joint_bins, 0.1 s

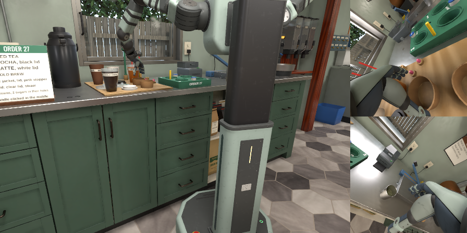R joints 165 57 38 115 65 -10 -39, 470 -320 1235, 0 0 -100, 100 0 0, 81, tips 13 -10 103, 18 89 104, 3 90 105, -11 90 102. L joints 124 31 -24 86 -42 -14 -56, 522 392 992, 1 0 -100, -82 58 -1, 81, tips 13 15 101, 17 -93 102, 3 -95 103, -10 -95 99. Torso joints 841. Base. Camera -830 489 1131, 92 -23 -30, -24 -97 1

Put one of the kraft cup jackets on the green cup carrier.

128 128 128 128 128 128 128 255 128 128 128 128 128 128 128 128 128 128 128 128 124 129 130 126 129 129 129 255 128 128 128 128 128 128 128 128 128 128 128 128 128 128 128 128
